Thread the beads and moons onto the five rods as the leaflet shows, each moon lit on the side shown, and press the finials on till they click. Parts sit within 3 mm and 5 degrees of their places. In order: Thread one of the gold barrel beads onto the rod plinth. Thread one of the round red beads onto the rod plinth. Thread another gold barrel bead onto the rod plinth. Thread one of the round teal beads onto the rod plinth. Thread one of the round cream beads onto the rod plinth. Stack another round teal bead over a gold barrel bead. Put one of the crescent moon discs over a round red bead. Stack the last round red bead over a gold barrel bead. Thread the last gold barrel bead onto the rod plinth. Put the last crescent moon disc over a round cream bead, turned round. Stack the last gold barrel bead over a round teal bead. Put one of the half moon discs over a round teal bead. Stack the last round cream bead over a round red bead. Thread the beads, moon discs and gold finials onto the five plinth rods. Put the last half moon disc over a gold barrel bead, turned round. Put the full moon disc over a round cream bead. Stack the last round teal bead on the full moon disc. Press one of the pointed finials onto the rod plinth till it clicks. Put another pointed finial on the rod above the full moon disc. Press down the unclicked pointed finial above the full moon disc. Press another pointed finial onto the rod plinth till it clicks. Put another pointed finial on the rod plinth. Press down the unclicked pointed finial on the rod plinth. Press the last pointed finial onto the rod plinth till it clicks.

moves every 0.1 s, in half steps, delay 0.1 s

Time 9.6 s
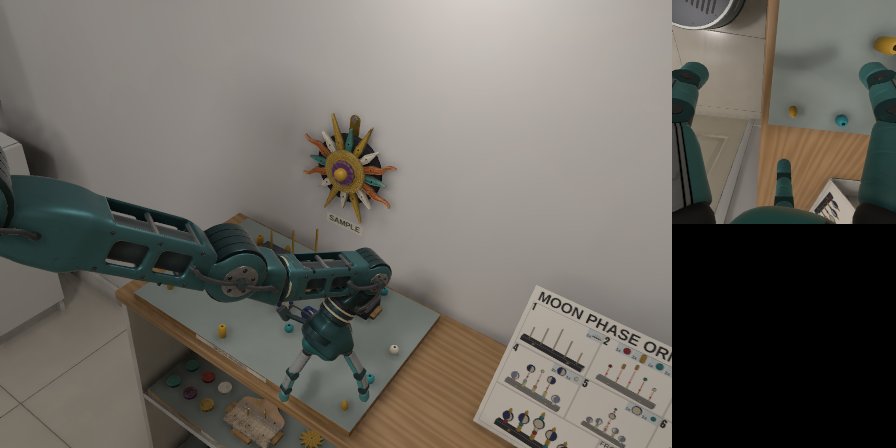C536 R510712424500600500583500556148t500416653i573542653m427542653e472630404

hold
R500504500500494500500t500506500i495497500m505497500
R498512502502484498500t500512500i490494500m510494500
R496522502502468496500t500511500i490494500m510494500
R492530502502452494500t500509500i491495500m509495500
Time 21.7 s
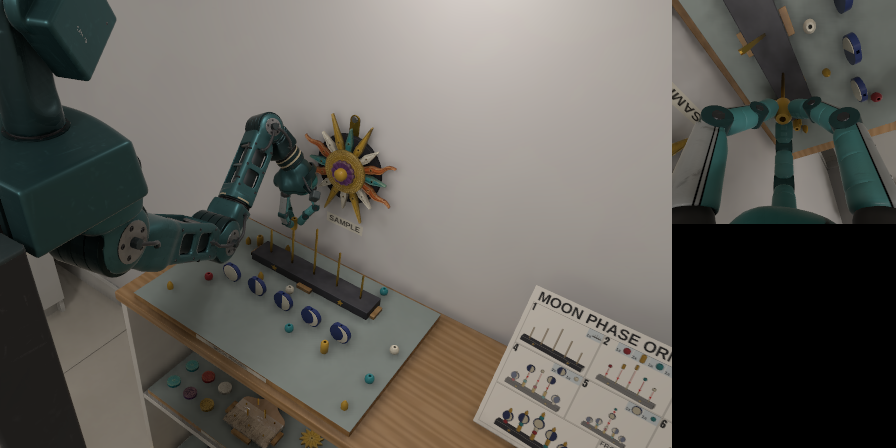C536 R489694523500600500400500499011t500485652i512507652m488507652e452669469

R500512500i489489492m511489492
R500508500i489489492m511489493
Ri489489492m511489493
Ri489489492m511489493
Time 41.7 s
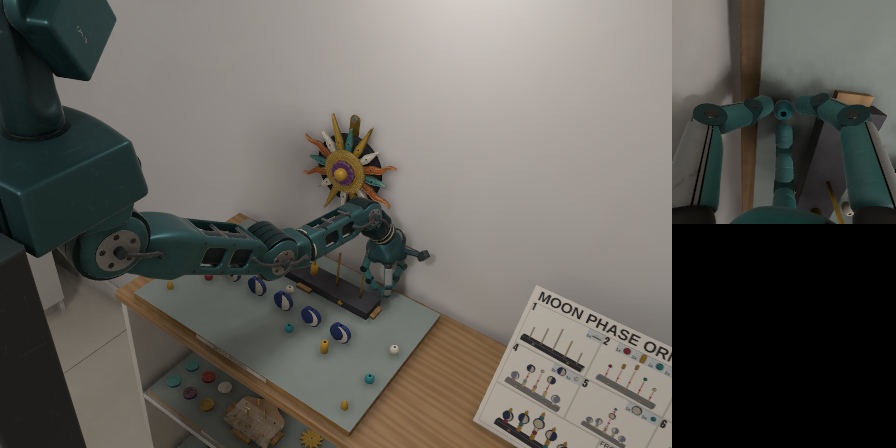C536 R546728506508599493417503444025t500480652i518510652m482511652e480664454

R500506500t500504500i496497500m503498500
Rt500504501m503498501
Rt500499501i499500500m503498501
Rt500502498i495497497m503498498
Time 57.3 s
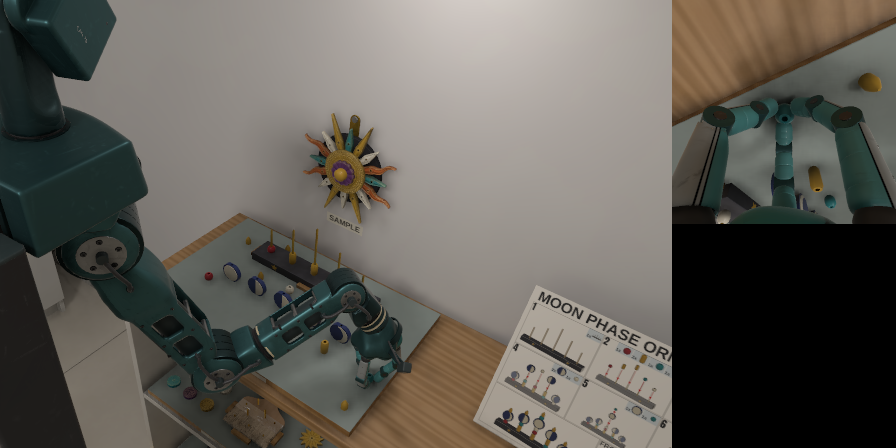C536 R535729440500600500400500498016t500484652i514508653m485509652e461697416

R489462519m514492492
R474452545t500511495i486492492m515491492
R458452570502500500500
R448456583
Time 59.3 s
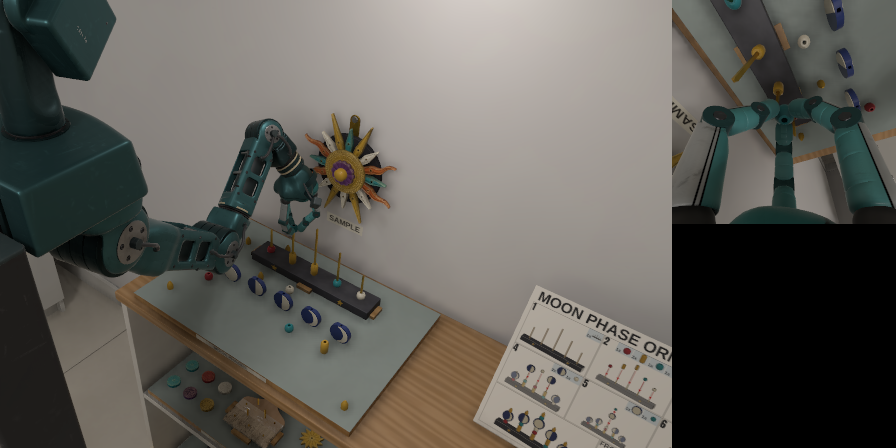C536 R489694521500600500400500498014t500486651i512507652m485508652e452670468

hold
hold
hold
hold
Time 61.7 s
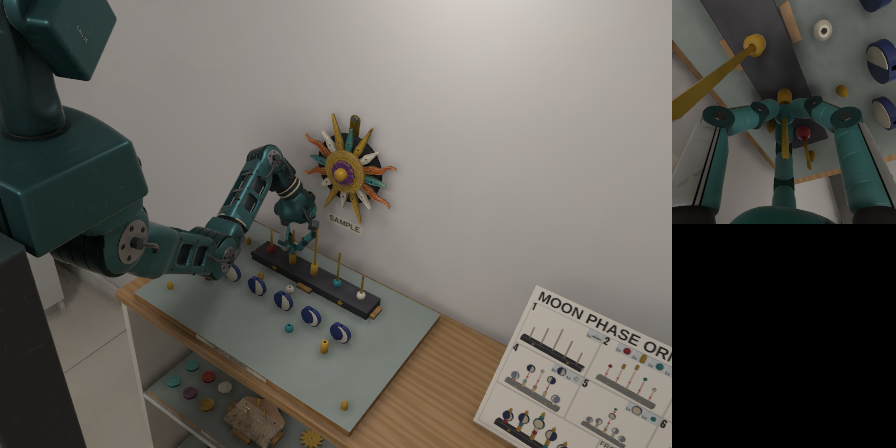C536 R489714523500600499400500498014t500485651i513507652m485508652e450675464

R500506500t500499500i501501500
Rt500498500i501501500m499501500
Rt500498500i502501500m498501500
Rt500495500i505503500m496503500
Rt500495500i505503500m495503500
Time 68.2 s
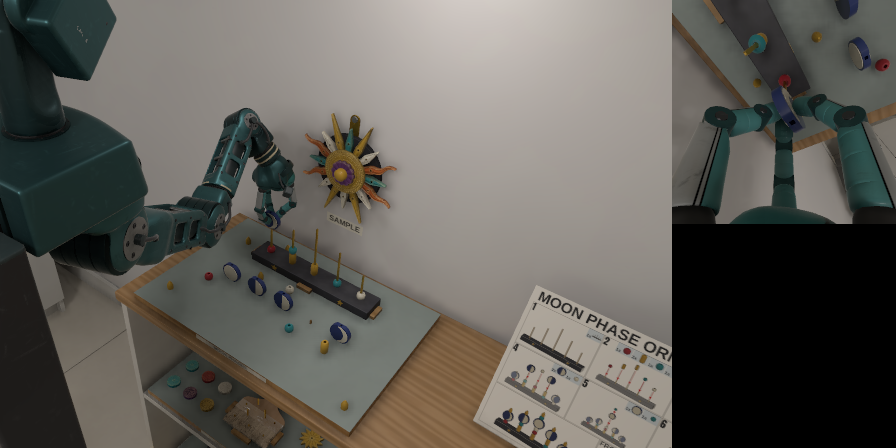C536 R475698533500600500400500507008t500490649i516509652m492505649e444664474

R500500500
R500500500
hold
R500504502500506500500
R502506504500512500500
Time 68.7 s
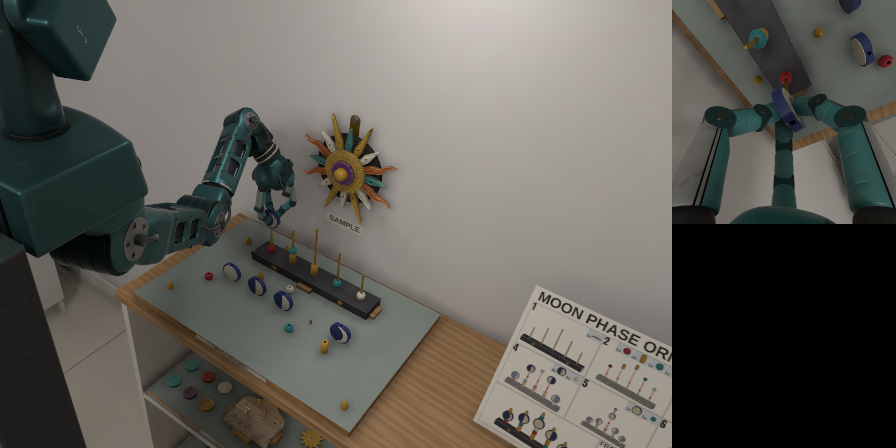C536 R475698534500600500400500507008t500490649i516509653m492504649e444664474

R502508504
R500508502
R500510500
R500510500
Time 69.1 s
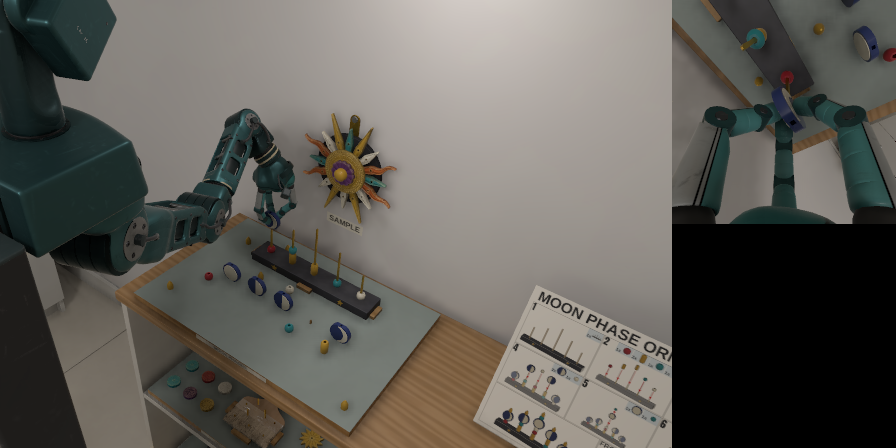C536 R475700534500600500401500512008t500490649i516509653m492504649e444663475

R500510500
R500512500
R500512498
R500512498
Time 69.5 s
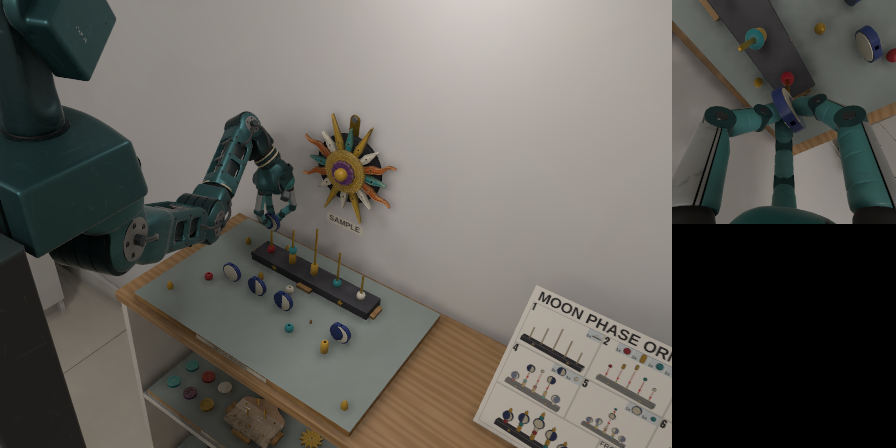C536 R475701534500600501401500512008t500491648i516509652m493504648e444663475

hold
R500512500498500502500
Rm510494494
hold
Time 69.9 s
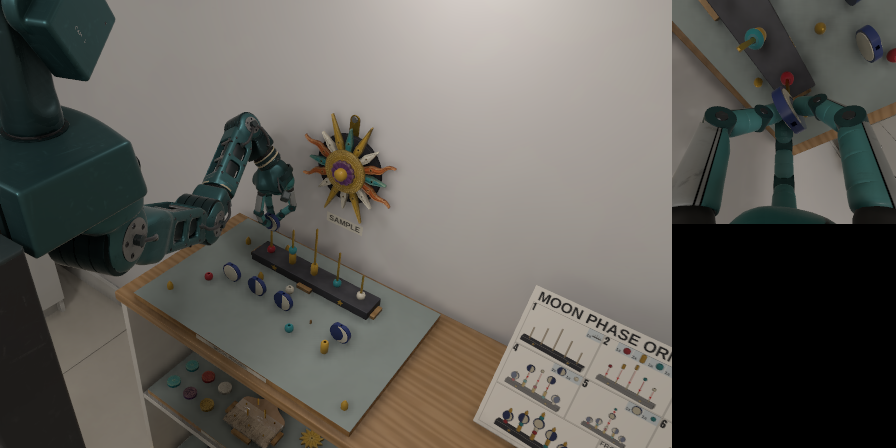C536 R475702535500600501401500512007t500491648i516509653m493504648e444663475

R500508498
R500498498
R500490498
R500478500t500502499i483490491m507496496
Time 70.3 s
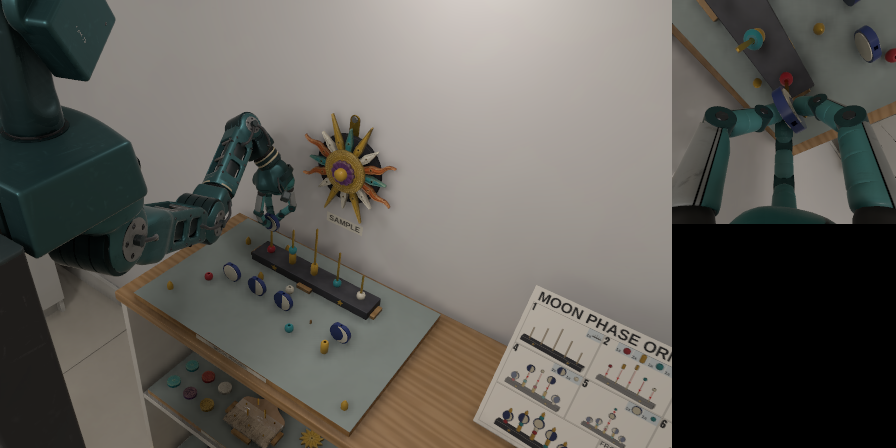C536 R475702534500600500401500512007t500491648i516510653m493504648e444663475

R500476500t500501500i485492492m505497497
hold
R500496500
hold
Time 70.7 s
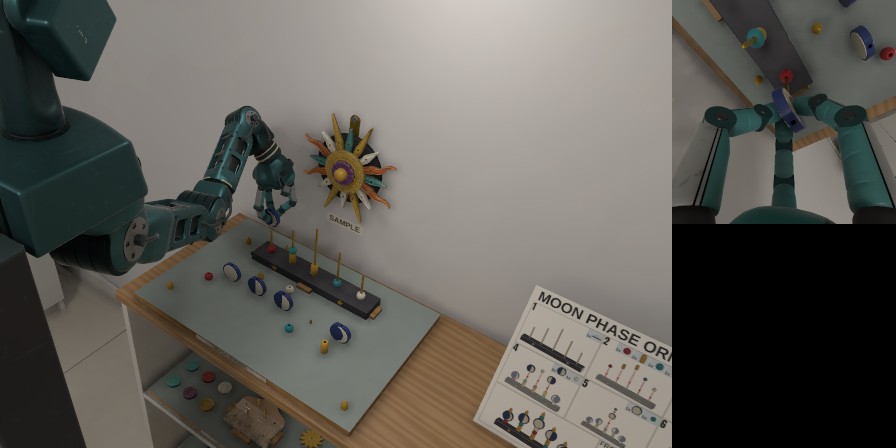C536 R475698534500600500401500512008t500490649i517510653m493504649e445662475

hold
R500502500
R500506498
R500510498
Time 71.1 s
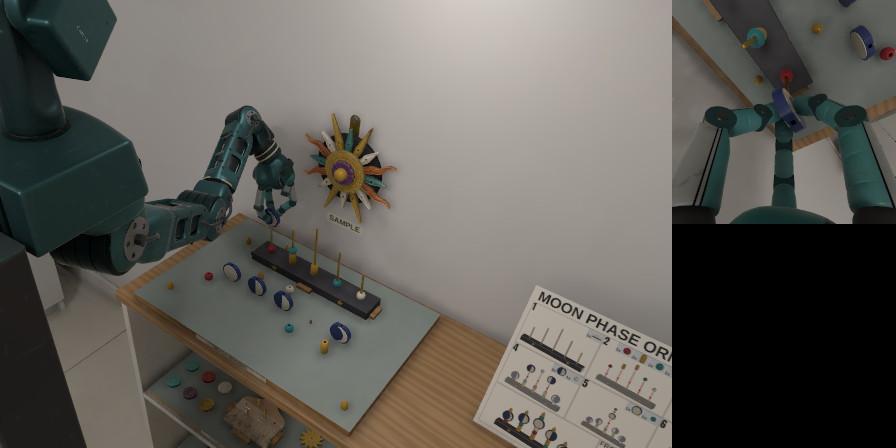C536 R475698534500600500401500512008t500490649i517510653m493504649e444662475

R500512500500500498500
R500512500
R500512500
R500510500
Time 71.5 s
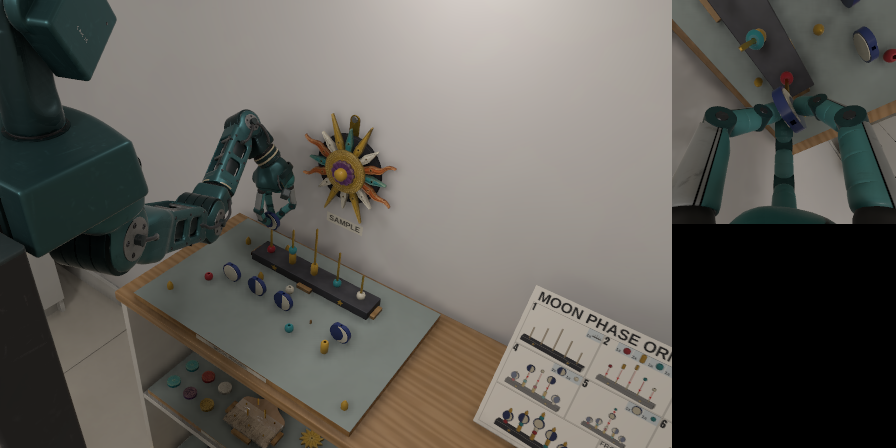C536 R475700534500600500401500512008t500490649i517510653m493504649e444663475

R500510500
R500510500
R500508500
hold
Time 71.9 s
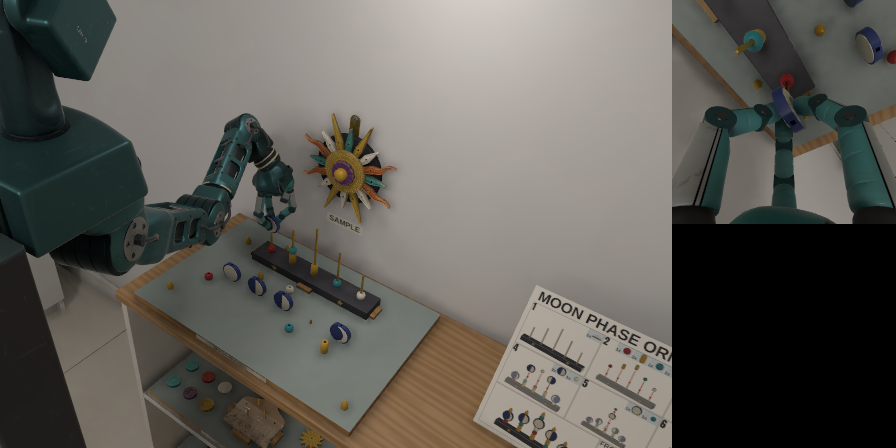C536 R475703534500600500401500512008t500490649i517510653m493504649e444664474

hold
hold
R502518500
R502538500
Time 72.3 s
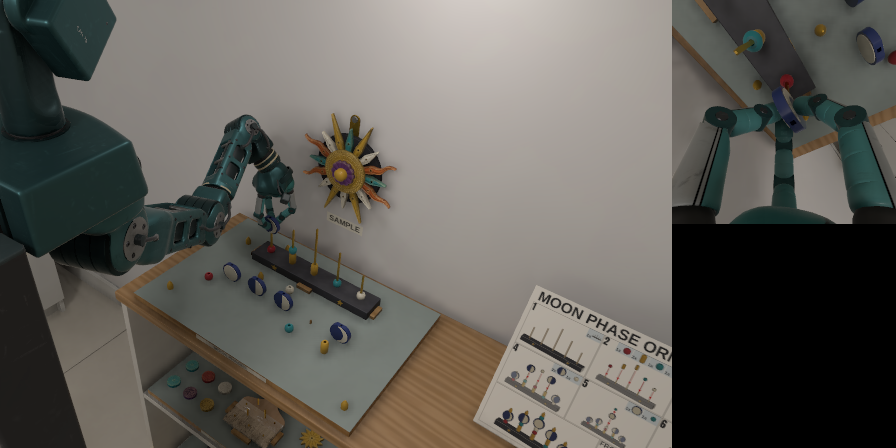C536 R475703534501600500401501512008t500490649i517510653m493504649e444664474

R502552500
R502552502
R502536500t500504498i483490491m507496496
R500518500i482490490m508495495
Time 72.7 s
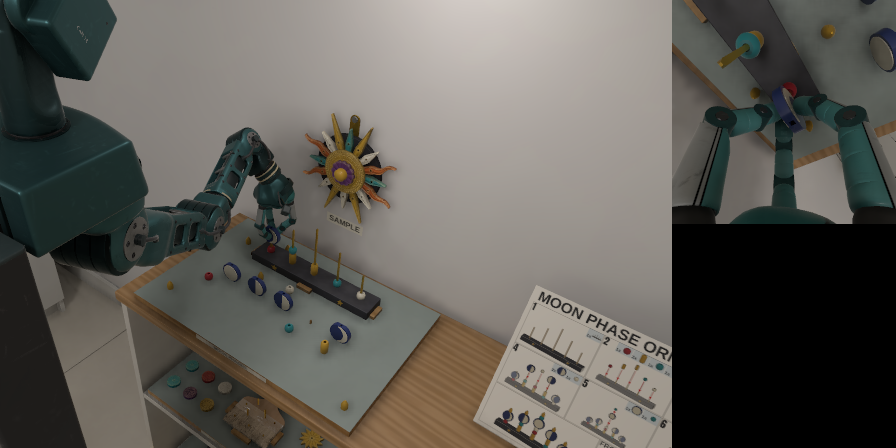C536 R476713534500600500401500512008t500490649i517510653m493504649e444666473

R500506500t500500499i487493493m503498498
Rt500492502i497498498m493504502
Rt500486504i504502500m487508504
Rt500486504i505503500m486508504
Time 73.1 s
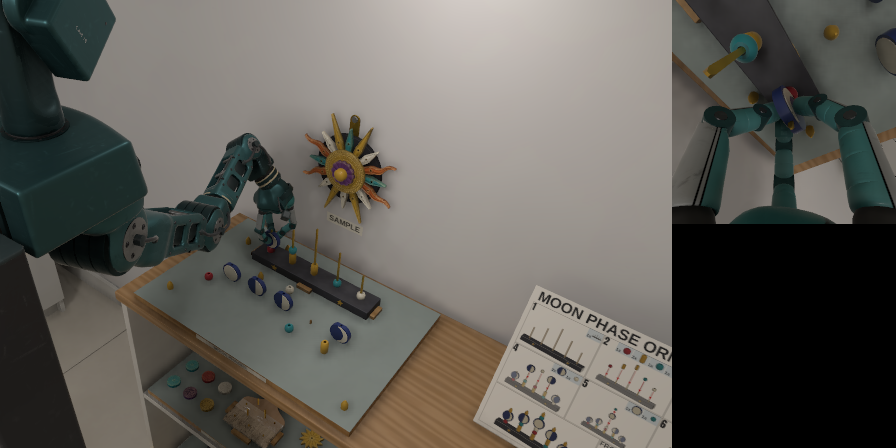C536 R476715534500600500401500512010t500489649i517510652m492505649e444666473

Rt500491502i505503500m489506503
Rt500497500m496503501
Ri501500500
hold
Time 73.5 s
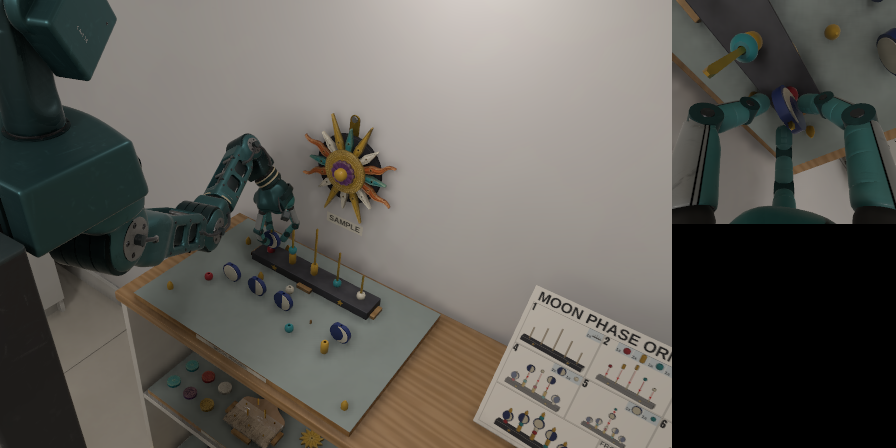C536 R476715534500600500401500512033t500475652i522513652m478512653e444666473

hold
R500498500
R500488500e500486500
R500476500e500472500
R500464500e500462500
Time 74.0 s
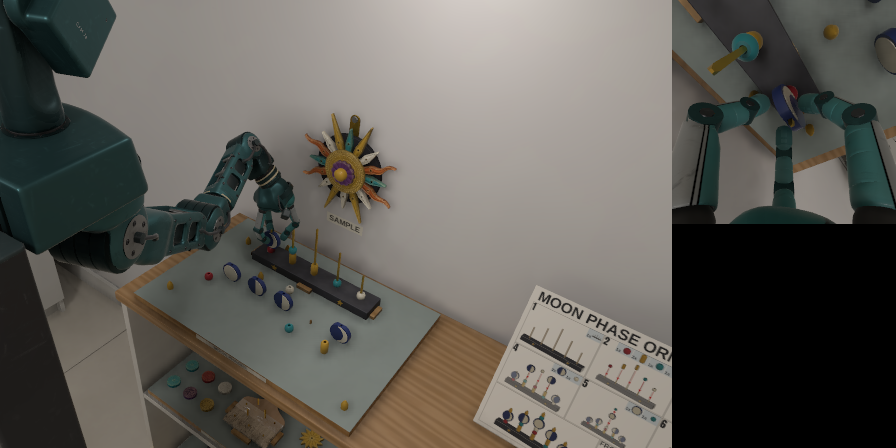C536 R476712535500600500401501512033t500475652i522512652m478512653e444663473

R500454498e500460500
R500446500e500456500
R500450500e500456500
R500456500e500456500
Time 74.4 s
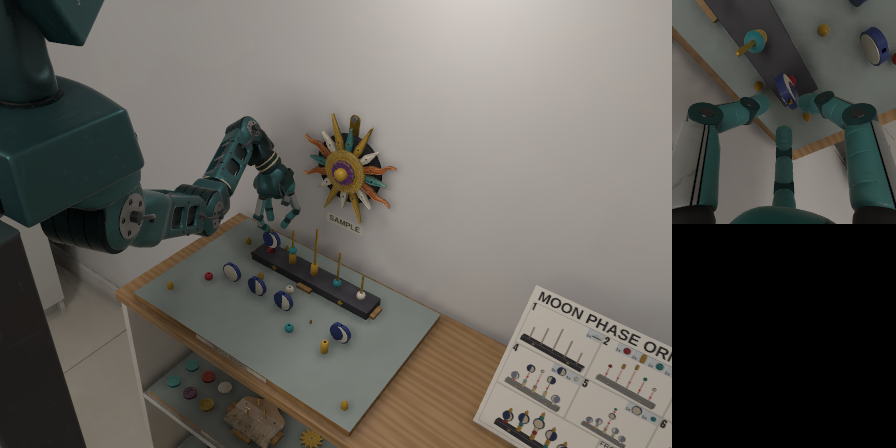C536 R476702534501600500401501512033t500475652i522512652m478512653e444654473

R500458500e500456500
R500458500e500458500
R500458500e500458500
R500458500e500458500
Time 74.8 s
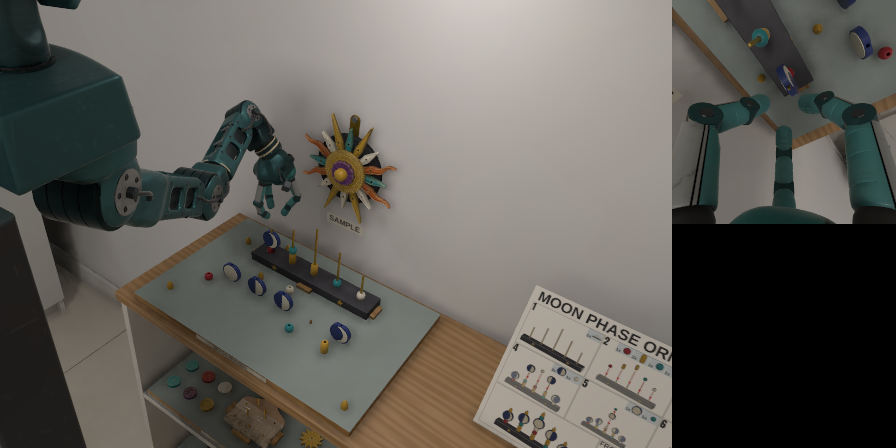C536 R476693534500600500401500512033t500475652i522512652m478512653e444645473

R500458500e500458500
R500458500e500458500
R500458500e500458500
R500460500e500458500
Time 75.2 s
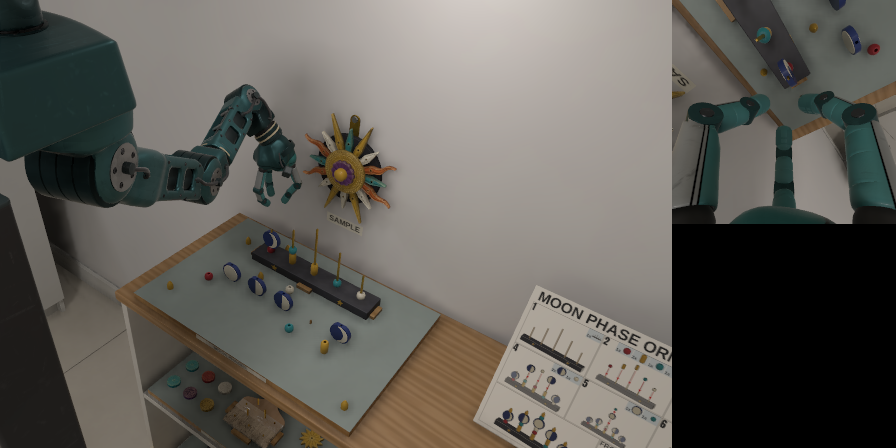C536 R476684535500600500401500512033t500475652i522512652m478512653e444636473

R500460500e500458500
R500462500e500460500
R500470500e500462498
R500482498e500472498
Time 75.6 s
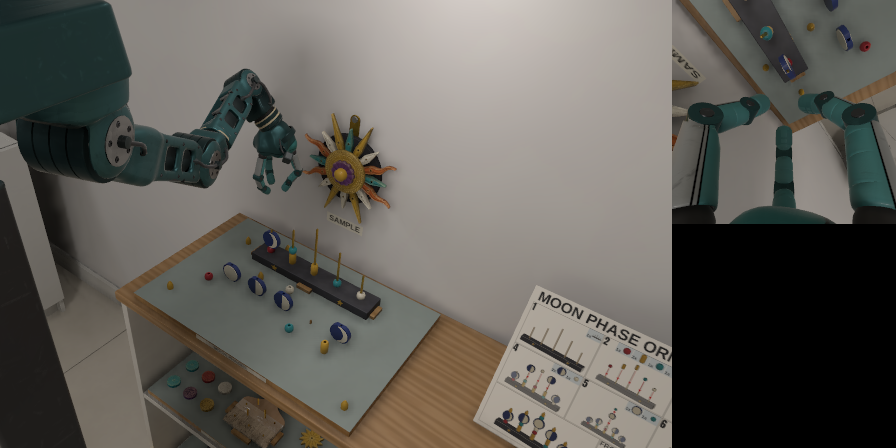C536 R476676535501600500401501512033t500475652i522512652m478512653e444627473

Re500490498
hold
hold
hold
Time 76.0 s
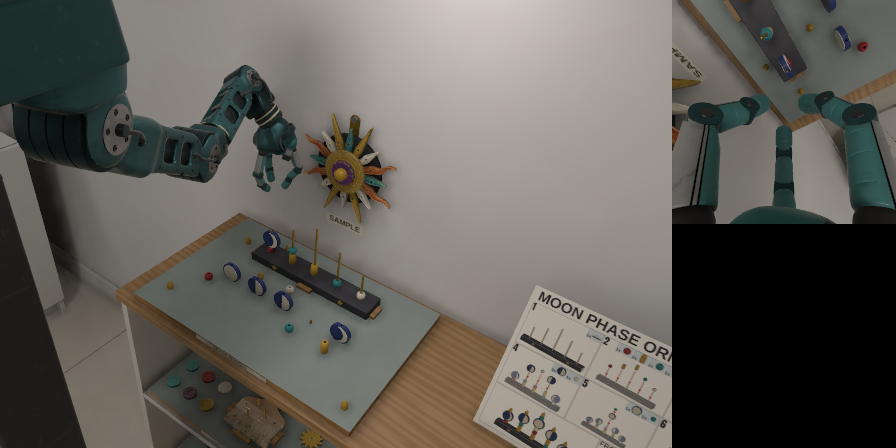C536 R476675534500600500401500512033t500475652i522512652m478512653e444626473

hold
R488510493500502500500t500501500i499500500m502499499
R473524483500504502500t500504499i495497498m506496498
R455544472500506502500t500501500i499499500m501499500
R444558463500510500500t500502499i497498499m503498499
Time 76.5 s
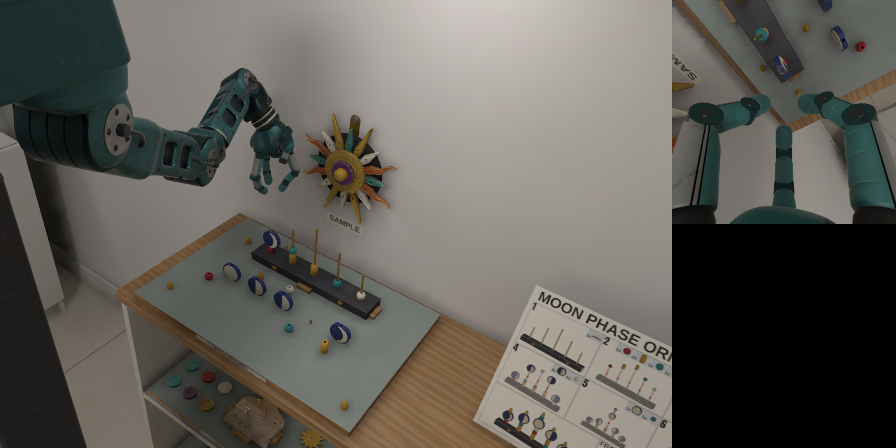C536 R472679532500600500401500514028t500477652i519511651m482511652e441631469

R438566459500510500500t500499501i501501501m498501501
R438568459500510500500
R438570459500510500500
R440568461500510500500
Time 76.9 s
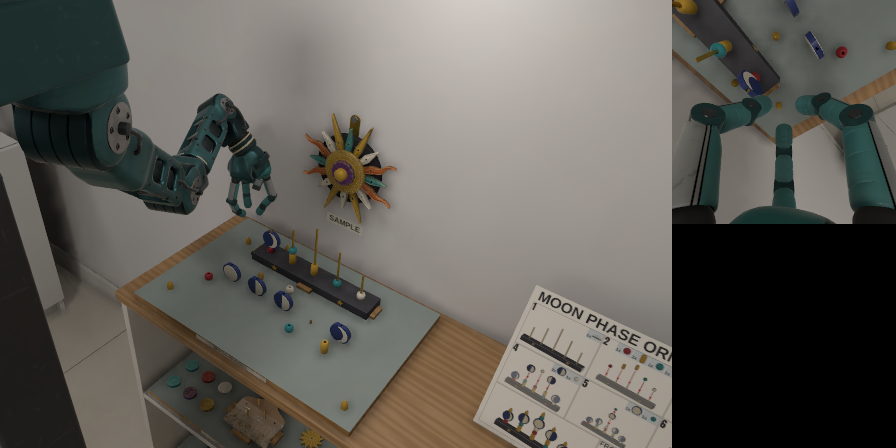C536 R461691524500600500402500521028t500477653i519511652m481511652e436640463

R438568461500510502500
R438568459500510502500
R442572461500510500500
R448570465500508500500
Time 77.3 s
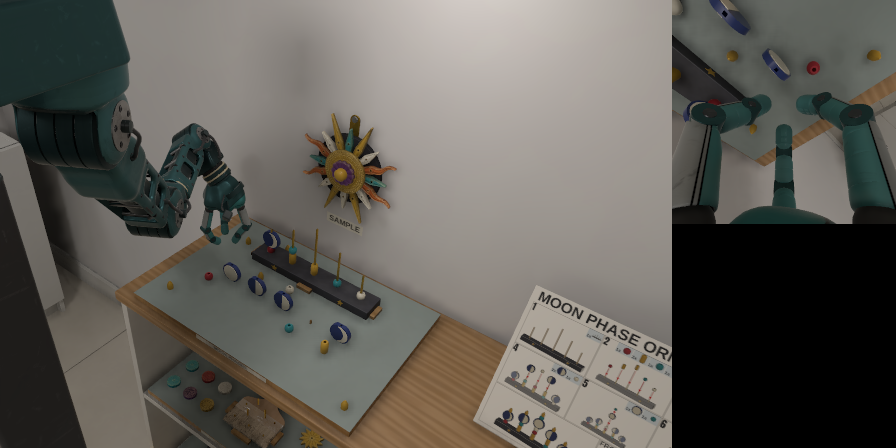C536 R446708515500600500404500529029t500477653i520511652m480511652e428648453

R463560476498506500500
R481548485
R492526496500502502500
hold
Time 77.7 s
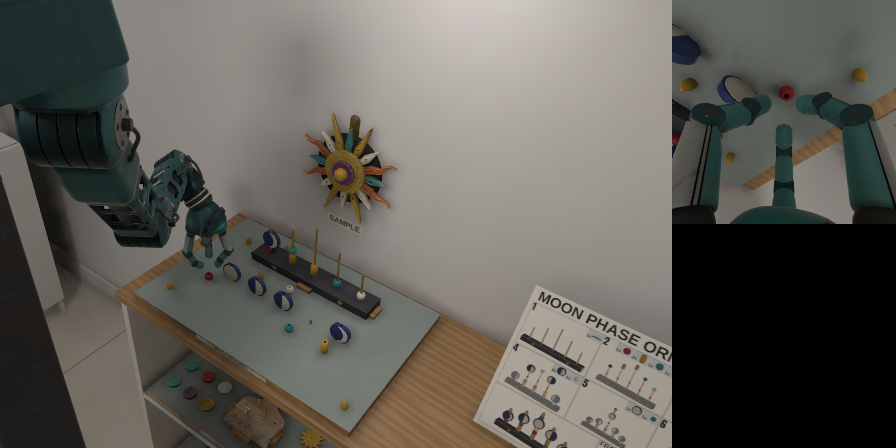C536 R439719510501600500405501532029t500477653i520511652m480511652e426649451

hold
hold
R500512500
R500526500
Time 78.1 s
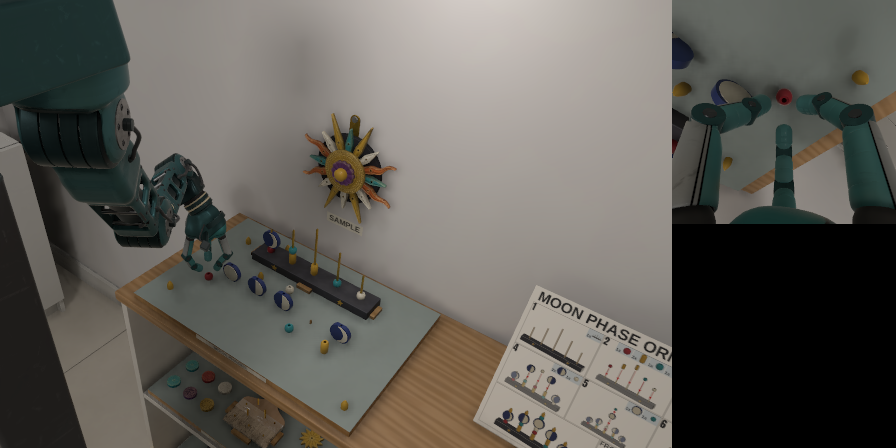C536 R439720510500600500406500533029t500477653i520511652m480511652e426649452

R500536500500498500500
R500536500t500504500i498499500m502499500
R500528500t500506500i496498500m504498500
R500516500t500506500m504497500
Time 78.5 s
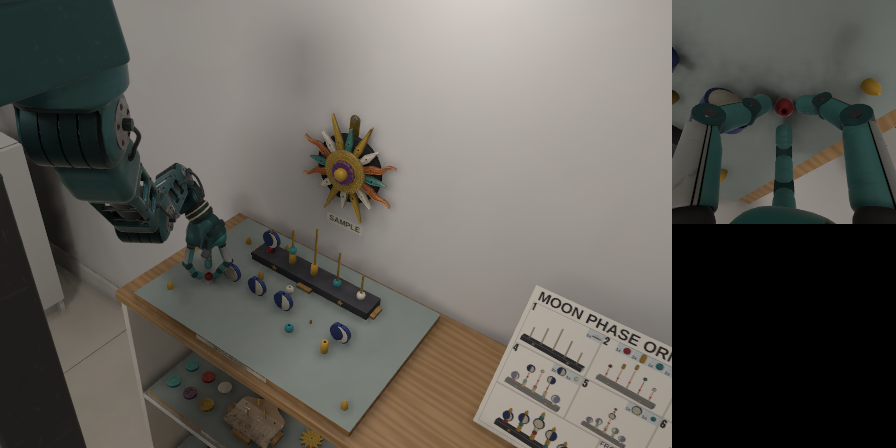C536 R439728510500600500405500532027t500479653i519511652m481511653e426647454

Rt500506500i496498500m504497500
R500502500i496498500m504497500
Rt500502499i499499499m502499499
Rt500506497i493496496m507496496
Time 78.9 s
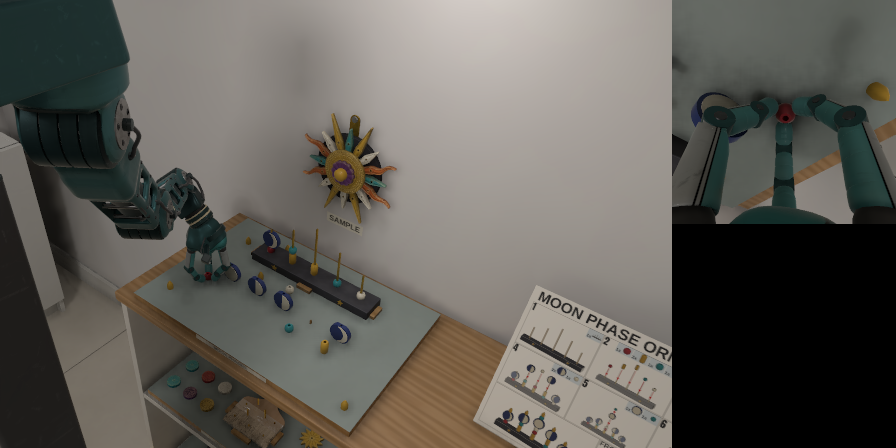C536 R439729510500600500405500532017t500485653i515509653m485509653e426647454

R500496500t500510495i488493493m512493493
R504478500t500511495i487493493m513493493
R510456501500498498500t500511494i485492492m514492492
R534438498500494498500t500511494m514492492
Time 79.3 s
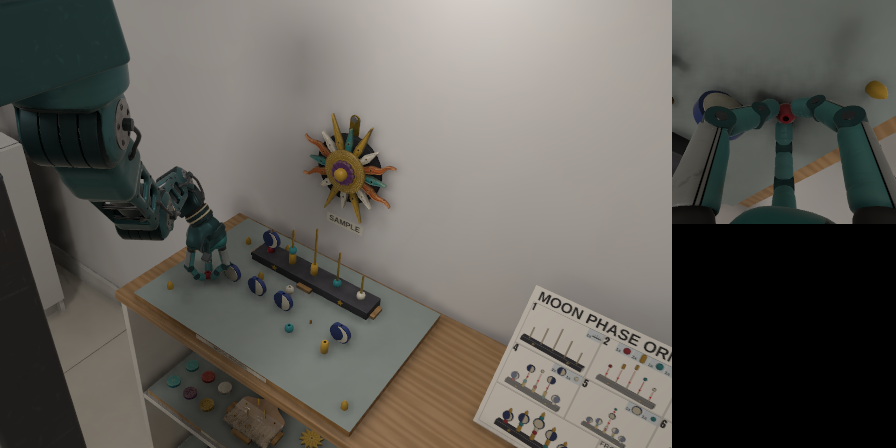C536 R439727510500600500405500532014t500486652i515508652m487508652e426648453

R558426497500490500500
R576428498500488502500i485491492
R586434501500486500500
R590438503500486500500m514492492
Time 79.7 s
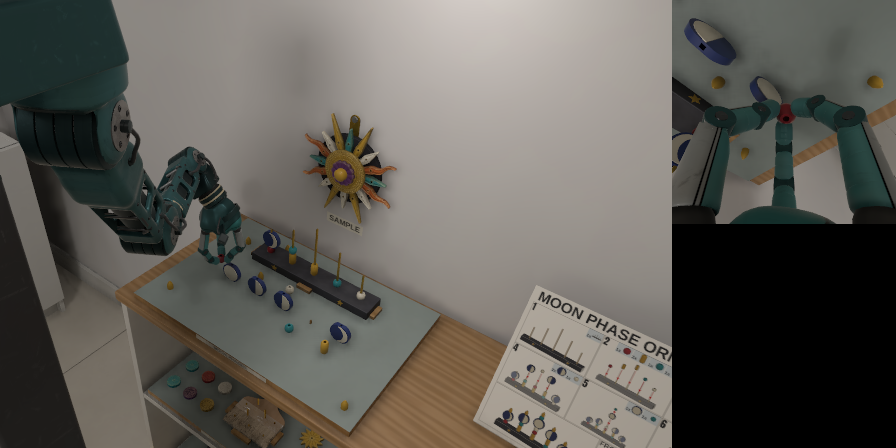C536 R452711510500600500403499525014t500487652i515508651m487508651e432651448

R592442507500486498500
R592444509500486498500
R594446509500486500500
R596448509500486500500
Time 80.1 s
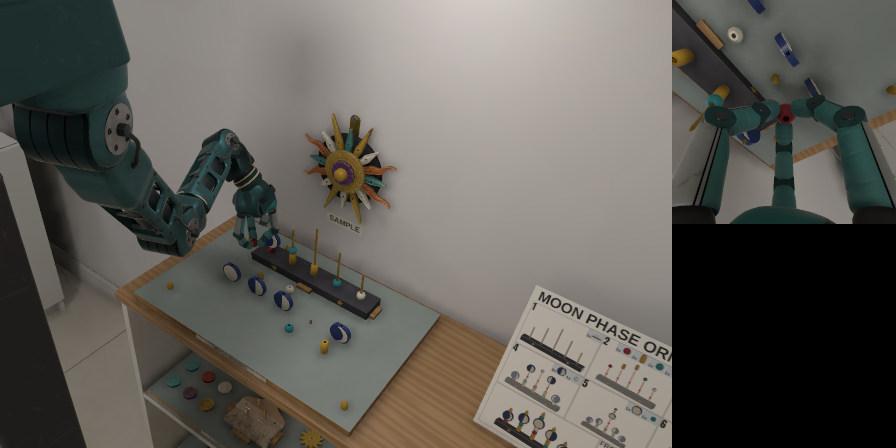C536 R472699511500600500401500514014t500487652i514508652m487508651e441649450

R596452509500484498500
R598454509500484498500
R596458507500486498500
R578470506500490500500
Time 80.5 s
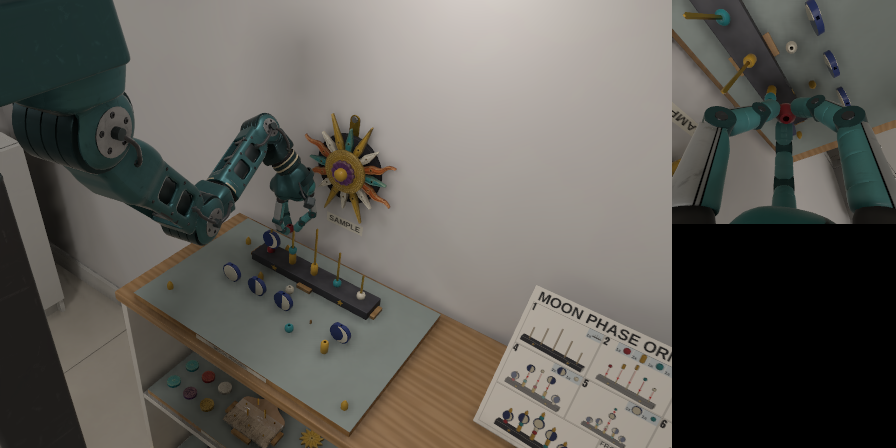C536 R490690513500600500400500504014t500487652i514508652m487508651e449645454

R556484503500492500500
R530492502
hold
R500500500502500498500
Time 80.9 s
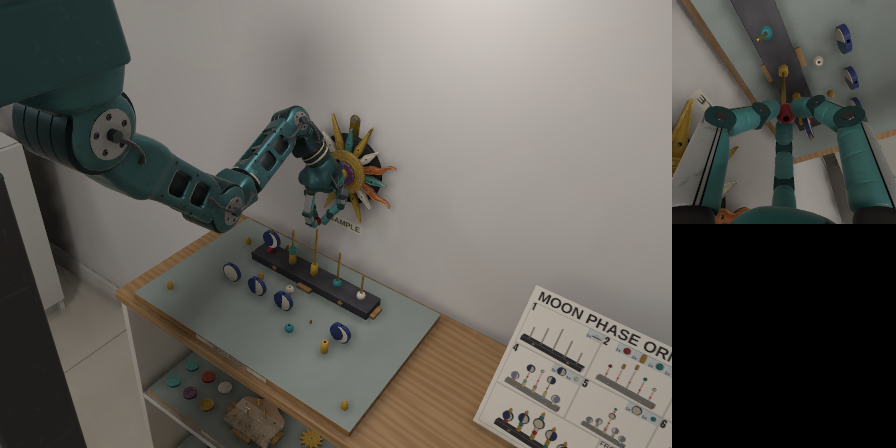C536 R503685514500600500400500498014t500487652i514508652m487508651e456640456

R498500500
hold
hold
R500506500
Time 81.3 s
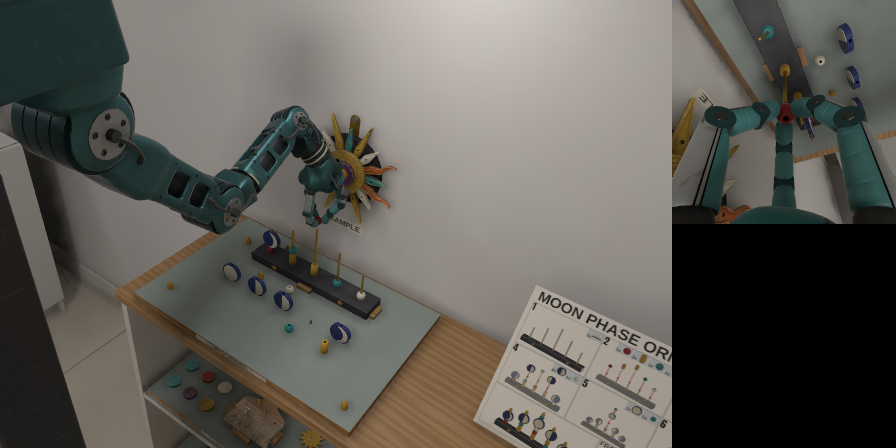C536 R503685514500600501400500498014t500487652i514508652m487508651e456640456

R502510502
R502512502498500502500
R502510502
R500512500
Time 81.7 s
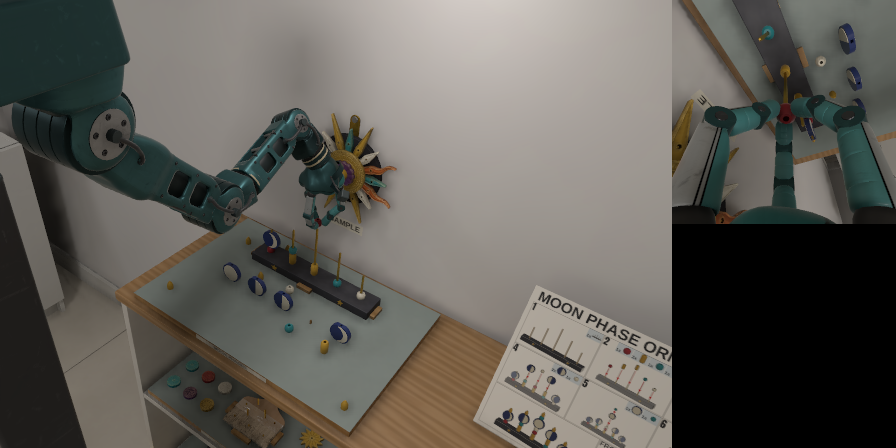C536 R503687514500600500400500498014t500487652i514508652m487508651e456640456

R500512500i484491491m515493492
R500512498m515493492
R500510500m515493492
Rm514493492
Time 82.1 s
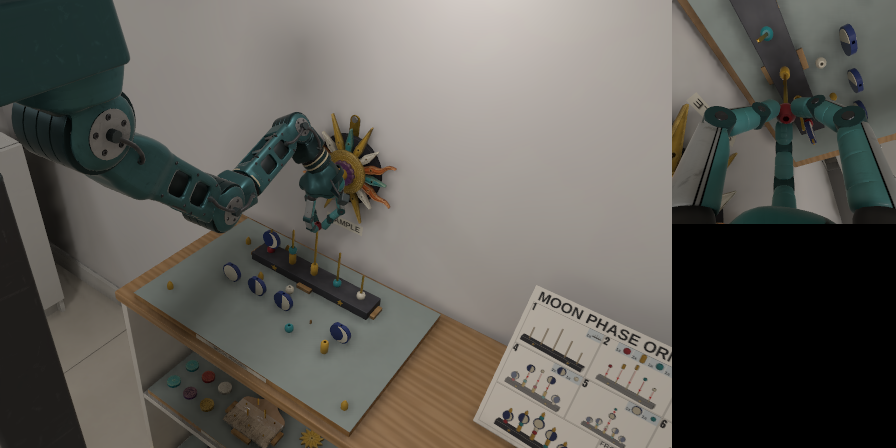C536 R504689514500600500400500498014t500486652i514508652m487508651e456640456

R500502500m515493492
Rm515493492
Rm515493492
R500502500m515494492
